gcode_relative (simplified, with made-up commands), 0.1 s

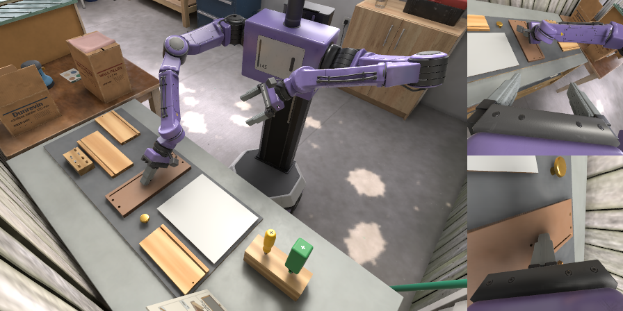R 736 -192 802, 70 -12 -70, 69 -12 71, 0. L 410 31 1023, 43 -68 -60, -69 -67 27, 94. Base. Camera 1093 387 1624, -58 -34 -74, -54 84 4

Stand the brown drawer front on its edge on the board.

T1 G91 G1 X-8.4 Y1.4 Z-0.4
